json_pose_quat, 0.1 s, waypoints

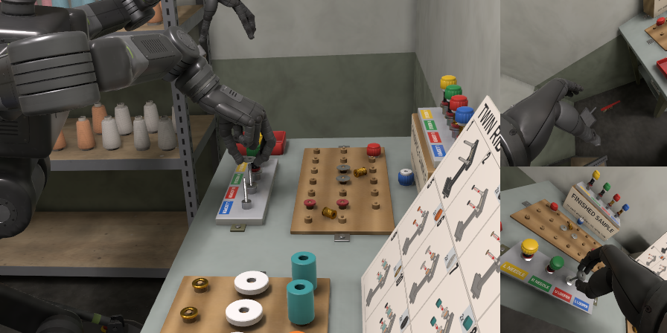R 453 -259 83, 3 -1 -100, 97 -26 4, 18, tips 15 31 124, 24 64 125, 6 64 125, -10 42 56, -22 42 51. L 468 252 196, 0 0 -100, -100 0 0, 96, tips 15 12 123, 21 -106 124, 4 -106 125, -13 -107 122, -28 -104 102. Base. Camera 362 -1309 508, 8 92 -39, 99 -12 -7
{"right": {"position": [0.453, -0.259, 0.083], "rotation": [0.014, 0.793, 0.609, 0.010], "gripper": 0.018, "thumb": [0.015, 0.031, 0.124], "index": [0.024, 0.064, 0.125], "middle": [0.006, 0.064, 0.125], "ring": [-0.010, 0.042, 0.056], "little": [-0.022, 0.042, 0.051]}, "left": {"position": [0.468, 0.252, 0.196], "rotation": [0.002, 0.707, -0.707, -0.001], "gripper": 0.096, "thumb": [0.015, 0.012, 0.123], "index": [0.021, -0.106, 0.124], "middle": [0.004, -0.106, 0.125], "ring": [-0.013, -0.107, 0.122], "little": [-0.028, -0.104, 0.102]}, "base": [0.000, 0.000, 0.000]}

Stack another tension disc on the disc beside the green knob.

{"right": {"position": [0.453, -0.259, 0.081], "rotation": [0.014, 0.794, 0.607, 0.013], "gripper": 0.004, "thumb": [0.016, 0.044, 0.120], "index": [0.023, 0.058, 0.123], "middle": [0.006, 0.059, 0.123], "ring": [-0.011, 0.042, 0.056], "little": [-0.021, 0.041, 0.052]}, "left": {"position": [0.468, 0.253, 0.196], "rotation": [0.001, 0.707, -0.707, 0.000]}}
